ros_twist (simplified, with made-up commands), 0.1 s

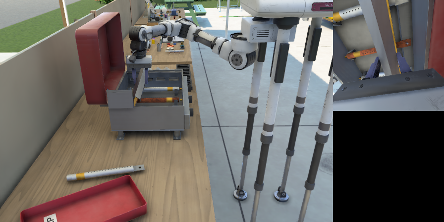R 735 107 186, 1 1 -100, 100 0 1, 44. Base. Camera 545 1379 674, 5 -89 -45, -100 -4 -3

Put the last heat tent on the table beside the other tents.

twist: {linear: {x: -0.171, y: -0.047, z: 0.052}, angular: {x: 0.00, y: 0.00, z: 0.00}}
gripper: {position: 0.034}
cmd_vel: {linear: {x: 0.000, y: 0.000}, angular: {z: 0.00}}
